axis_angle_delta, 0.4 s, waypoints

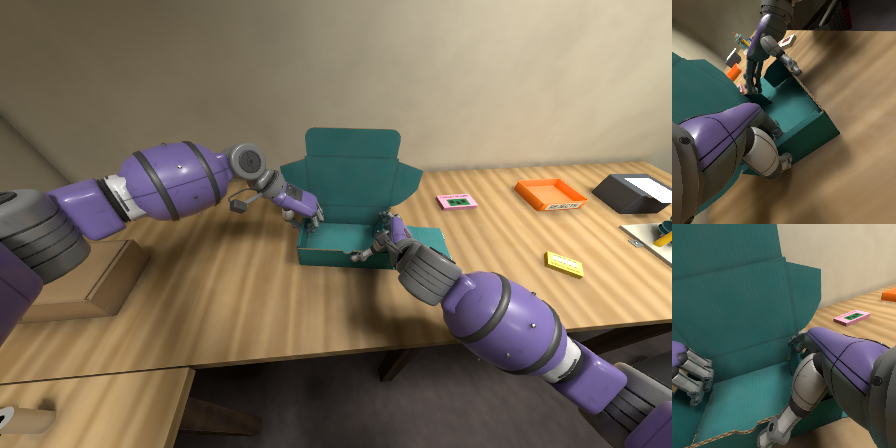R 519 -78 59, 43 56 -70, 83 -55 7, 96, tips 15 -25 116, 23 120 116, 3 120 117, -12 113 118. L 559 85 47, 15 5 -99, 2 100 5, 5, tips 16 -41 120, 21 -60 123, 4 -62 123, -13 -67 122. Base. Head 0 46. Camera 163 0 474, 69 0 -72, 0 -100 0

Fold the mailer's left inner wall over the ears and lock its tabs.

right position: 0.0 0.1 -0.1; rotation: 0.43 0.81 0.39 0.4; thumb: 0.0 -0.3 -0.1; index: -0.2 0.0 -0.1; middle: 0.1 0.1 -0.1; ring: 0.0 0.8 -0.6
left position: 0.1 0.6 -0.5; rotation: -0.28 -0.95 -0.11 14.3; gripper: 0.0; thumb: 0.2 -1.9 -0.7; index: -0.1 1.9 -0.7; middle: 0.0 0.9 -0.2; ring: 0.0 1.0 -0.1
base: 0.0 0.0 0.0
head: 0.1 0.0
